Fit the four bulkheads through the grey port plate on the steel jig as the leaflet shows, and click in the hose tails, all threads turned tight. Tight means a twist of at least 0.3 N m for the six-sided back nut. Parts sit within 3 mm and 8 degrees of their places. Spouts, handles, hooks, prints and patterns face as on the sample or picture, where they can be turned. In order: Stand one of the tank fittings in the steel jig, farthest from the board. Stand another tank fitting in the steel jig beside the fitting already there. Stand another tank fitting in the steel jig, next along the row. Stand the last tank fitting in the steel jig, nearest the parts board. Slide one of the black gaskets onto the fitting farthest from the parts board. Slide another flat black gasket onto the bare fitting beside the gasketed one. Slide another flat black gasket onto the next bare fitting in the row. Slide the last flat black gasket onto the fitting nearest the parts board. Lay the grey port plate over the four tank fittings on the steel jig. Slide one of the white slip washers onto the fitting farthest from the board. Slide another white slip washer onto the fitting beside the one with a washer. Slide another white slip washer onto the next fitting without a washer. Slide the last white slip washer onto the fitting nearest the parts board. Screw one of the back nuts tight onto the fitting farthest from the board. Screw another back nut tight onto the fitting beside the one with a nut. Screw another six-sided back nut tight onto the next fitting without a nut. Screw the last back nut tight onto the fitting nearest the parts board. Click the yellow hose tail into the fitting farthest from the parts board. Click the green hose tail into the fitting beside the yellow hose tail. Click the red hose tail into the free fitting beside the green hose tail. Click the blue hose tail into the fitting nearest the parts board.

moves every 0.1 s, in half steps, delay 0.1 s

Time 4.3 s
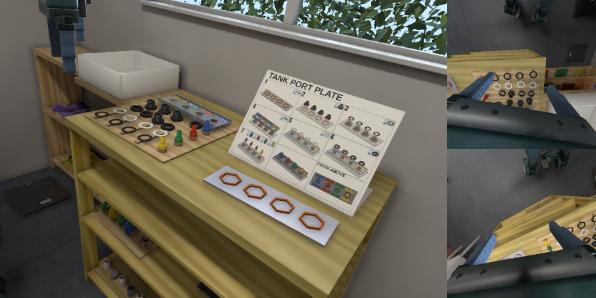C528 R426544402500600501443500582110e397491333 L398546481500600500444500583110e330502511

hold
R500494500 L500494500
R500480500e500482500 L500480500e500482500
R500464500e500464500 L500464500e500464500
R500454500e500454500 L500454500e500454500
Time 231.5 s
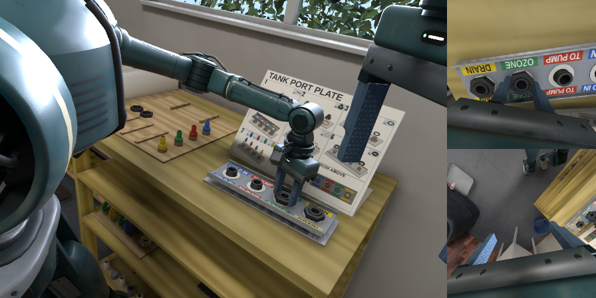C528 R535533300500600501479499598110e482480247 L552612407500600500456500590043e490553450

L500500500500610500500
L500500500500608500500e504488500
L500500500502608499500
L500500500502610499500
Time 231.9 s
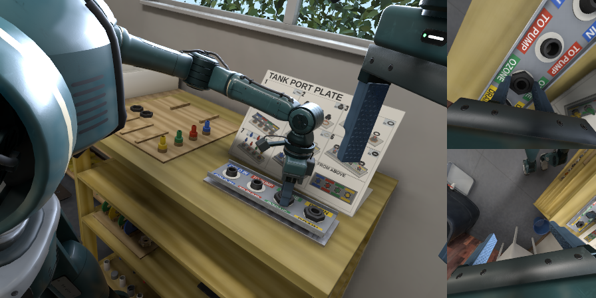C528 R535533300500600501479500598110e482480247 L552612407500600500532500595043e490551450

L500500500500610500500
L500500500500610500500e503488501
L500500500502610499500
L500500500502610499500
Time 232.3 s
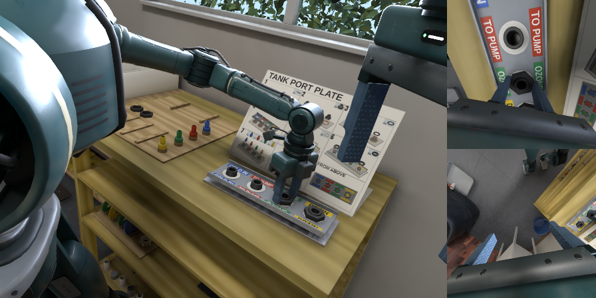C528 R535533300500600501479500598110e482480247 L552612407500600500590500544043e491549451

L501500502502604499500
L501498502500576500500
L501498502500548500500
L501498502502532499500
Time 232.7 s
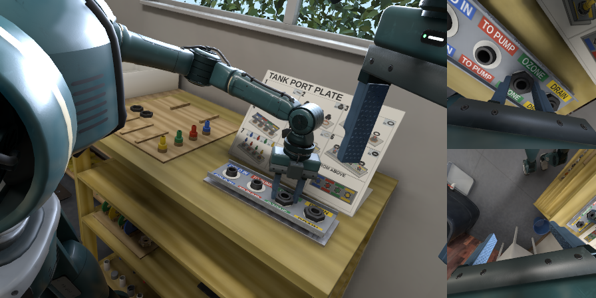C528 R535533300500600501479499598110e482480247 L552613407500600500598500482043e491548451

L501498502502528499500
L503498501500528500500
L503498501500530500500e501488502
L501498502501532497500
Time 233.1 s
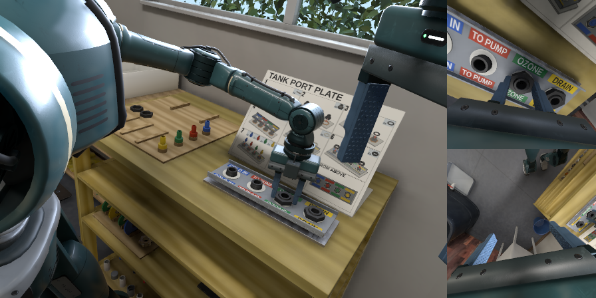C528 R535533300500600501479499598110e482480247 L552613407499600500593500462043e491548451

L500498500501530497500
L500500500500490500500
hold
hold
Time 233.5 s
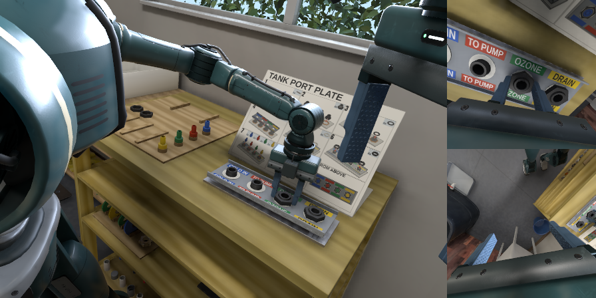C528 R535533300500600501479499598110e482480247 L552613407500600500590500457043e491547451

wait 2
L500500500500504500500
L500500500500510500500
L500500500500512500500
hold
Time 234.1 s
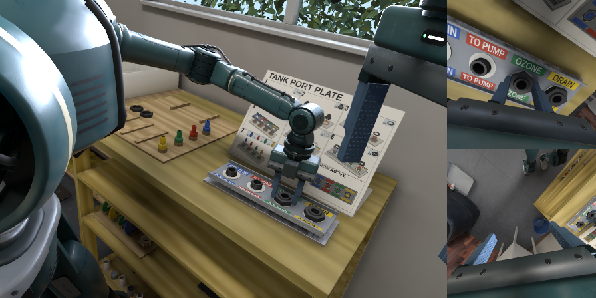C528 R535533300500600501479499598110e482480247 L552613407500600500590500456043e491547451

hold
L500500500500506500512
hold
L500500500500504500500
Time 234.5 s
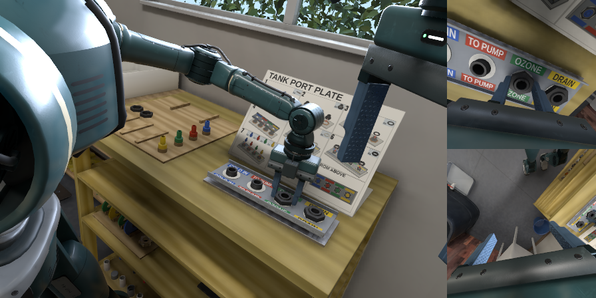C528 R535533300500600501479499598110e482480247 L552613407500600500589500454046e491547451

hold
L500496500500500500500
L500474500500496500500
L496452506500488500500
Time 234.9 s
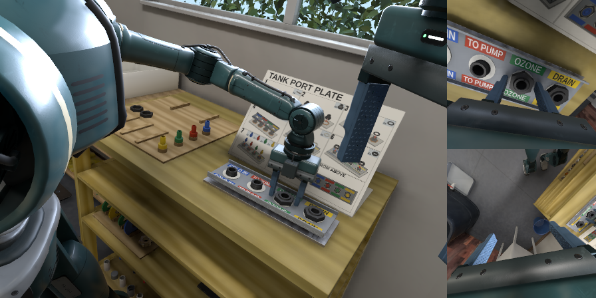C528 R535533300500600501479500598110e482480247 L552612407499600500588500453055e491547451

L474450531500466500500
L446466558500444500503
L432484575500432500500
L426494582501430502500e425492578
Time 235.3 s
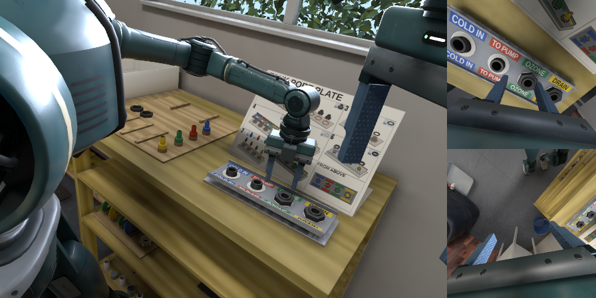C528 R535533300500600501479499598110e482480247 L547604413500600500597500474058e486543459

L426500582501430502500e421490571
L425500580500430500500
L423502581498430501500
L424500582499430503500
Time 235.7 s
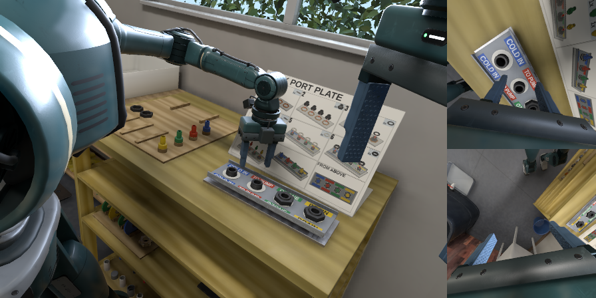C528 R535533300500600501479499598110e482480247 L531603430500600500597500525058e470542474

L426500582501432502500
L425500580501432502500
L426500582500432500500
L424498582500430500500
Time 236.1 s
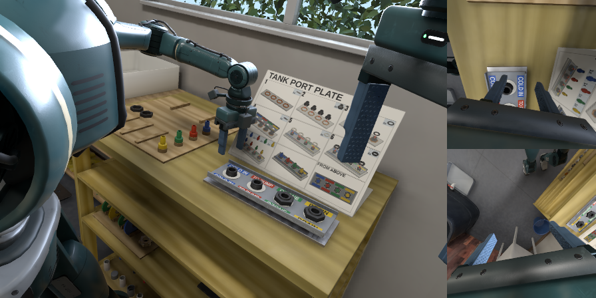C528 R535533300500600501479499598110e482480247 L515603447500600500573500569058e450540484

L424500582501430502500
L423500581501432502500
L426500582500432500500
L426498582500432500500
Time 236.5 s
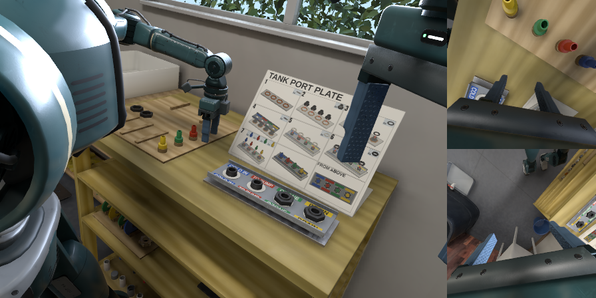C528 R535533300500600501479499598110e482480247 L500603464500600500530501595058e429535487

L424498582501430502500
L423500581503430501500
L423500581502432499500e426478486
L424500582500432500500
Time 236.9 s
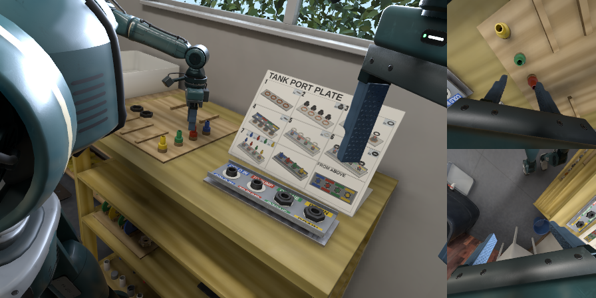C528 R535533300500600501479499598110e482480247 L484603481500600500480500598058e411529486

L426498582500432500500
L425498580500432500500
L423500581500432500500
L423500581502432499500
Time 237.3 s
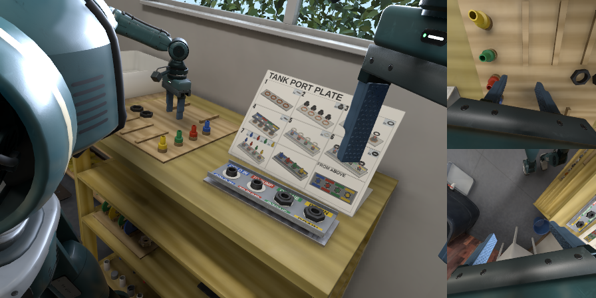C528 R535533300500600501479499598110e482480247 L469603498500600499435500576058e399525482

L423500581503432501500e470492485
L423500581501430502500e478500490
L425504580500432500500
L430512576502436499500
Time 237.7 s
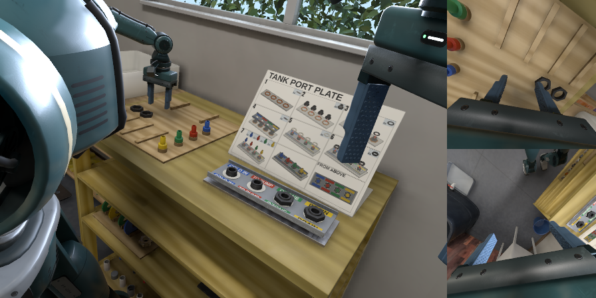C528 R535533300500600501479499598110e482480247 L453603515499600499406500535058e392523479

L449528554502460499500
L473538529
L491528510501500502500
L497510503
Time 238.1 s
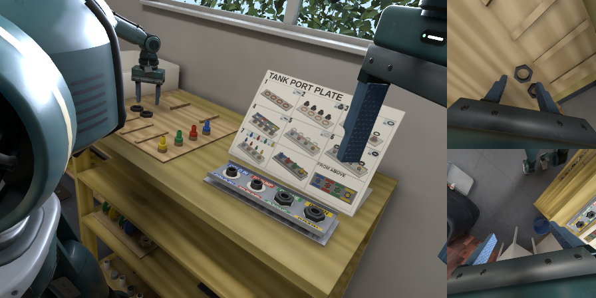C528 R535533300500600501479499598110e482480247 L442608527500600500400500505058e392523479

hold
L500500500
L502504499
L500524496
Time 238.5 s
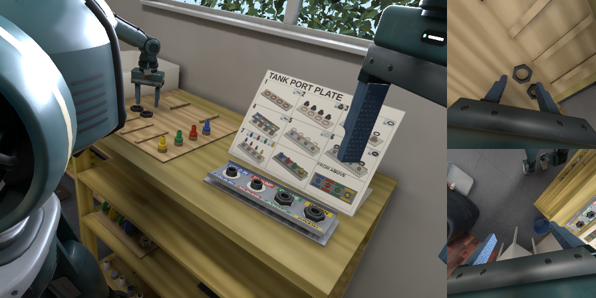C528 R535533300500600501479499598110e482480247 L442610528499600500400499505058e393523479

L498544494499498498500
L498548494
L499538498
L500520500
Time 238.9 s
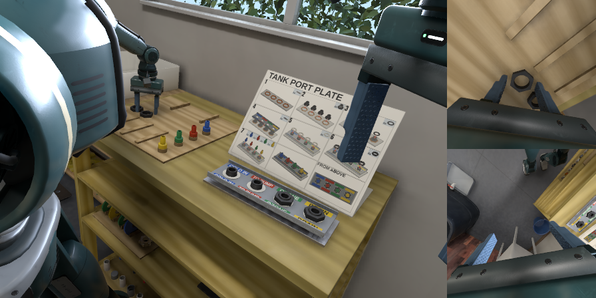C528 R535533300500600501479500598110e482480247 L442618527500600499400500504058e395524480

hold
hold
L500500500500500500478
L500500500
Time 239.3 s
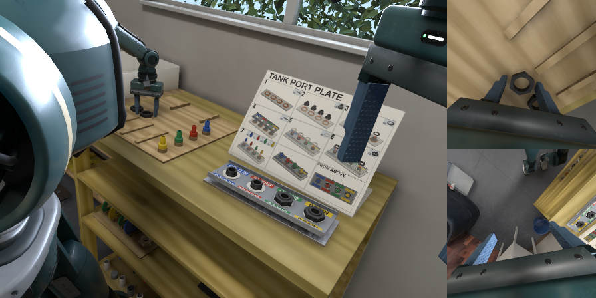C528 R535533300500600501479499598110e482480247 L442619527500600500400500504057e396525481

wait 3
L500500500500500500492
hold
hold
L500482500
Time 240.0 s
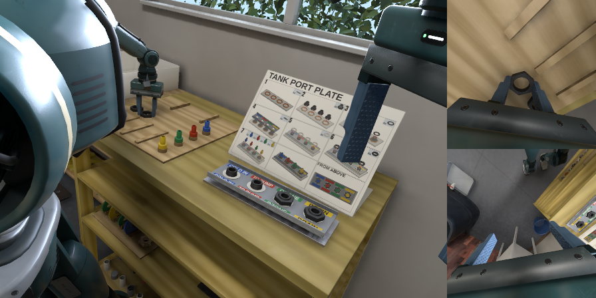C528 R535533300500600501479500598110e482480247 L442619527500600500400500504043e396525481

L502460499
L504432494
L512418486500502500500
L534436462500504500500e480492489
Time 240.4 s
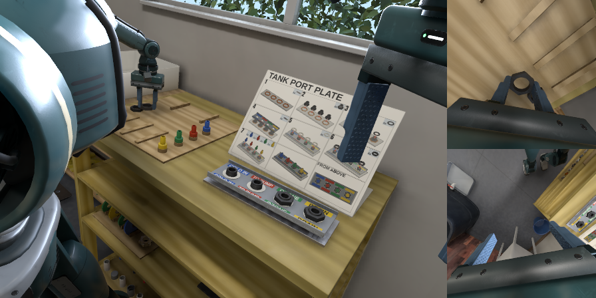C528 R535533300500600501479500598110e482480247 L442609526500600500400500504043e393523479

L558468436500506500500e491498495
L573490421500506500500e506504504
L576500418
L576502418500504500500
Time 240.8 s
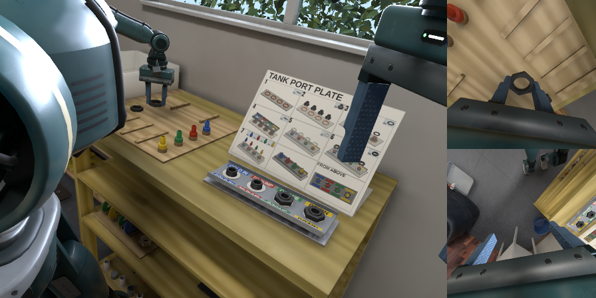C528 R535533300500600500479500598110e482480247 L454602512500600500400500508043e391522478

L573502417500506500500
L573502417497506499500
L573502417497504499500
L574502418499504498500
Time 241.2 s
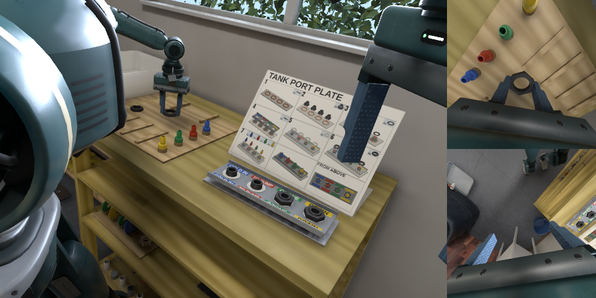C528 R535533300500600500479500598110e482480247 L469603495500600500401500512043e397524481

L576500418499506498500
L574500418
L574500418498504501500
L573502417498506501500
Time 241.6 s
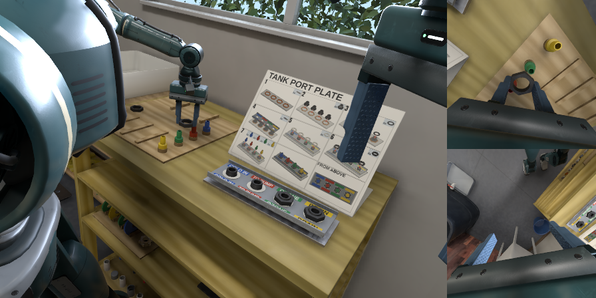C528 R535533300500600500479500598110e482480247 L484603478500600500401500515043e409528485

L575502416500506500500
L575500416499506498500
L574500418499504498500e594524497
L574500418500504500500
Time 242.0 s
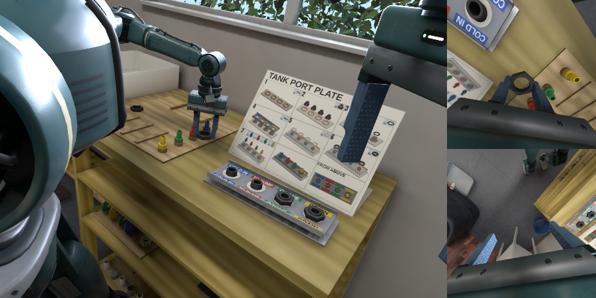C528 R535533300500600500479500598110e482480247 L500603460500600500402500519043e427535487

L574500418500506500500
L573502417
L571502417499504498500
L571500417499506498500
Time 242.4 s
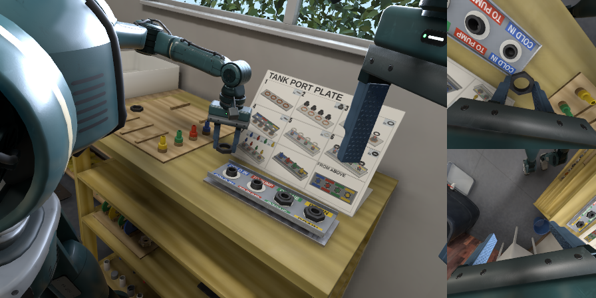C528 R535533300500600500479500598110e482480247 L515603443500600500402500522043e449540484

L573500417e594510455
L574502418500504500500
L569506423500506500500
L549520442499506498500
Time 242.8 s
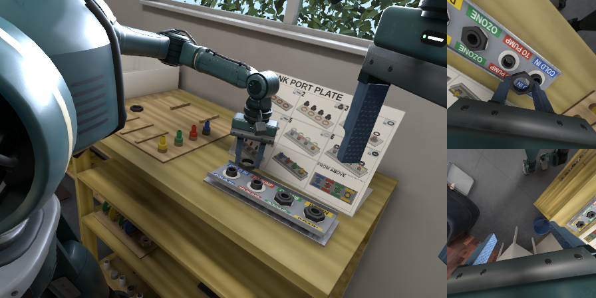C528 R535533300500600501479500598110e482480247 L530603426500600500403500526043e469543474

L529532466499504498500
L512526486
L505510496500502500500
hold
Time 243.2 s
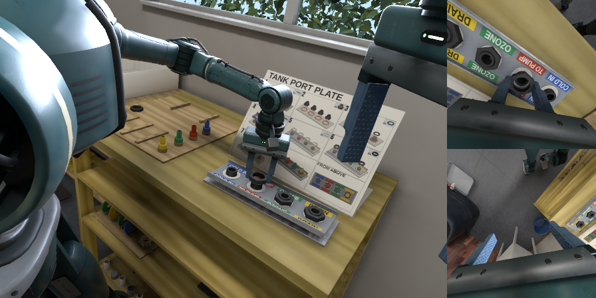C528 R535533300500600500479500598110e482480247 L536608419500600500404500528043e477547467

hold
L498504501
L499508503
L499512503
L500510500500506500500
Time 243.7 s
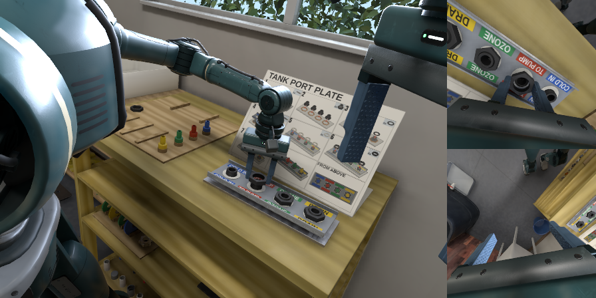C528 R535533300500600501479500598110e482480247 L536609419500600500404500529043e477547467

L502506499500544500500
L502502499500584500500
L502498499500606500500e503486501
L501498497499610498500
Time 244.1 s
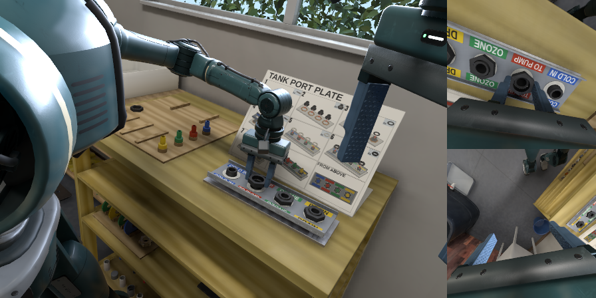C528 R535533300500600501479499598110e482480247 L536610419500600500417500556043e477547467

L501498497500610500500
L501498497500610500500
L501498497500610500500e503488501
L501500497500610500500
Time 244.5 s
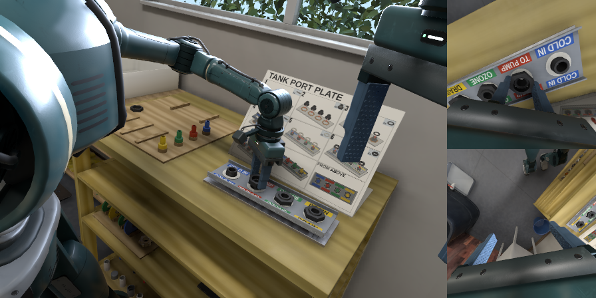C528 R535533300500600501479500598110e482480247 L536610419500600501482499598043e478546467

L501500497500610500500
L501498497500610500500
L499498498500610500500e501490502
L499498498500610500500
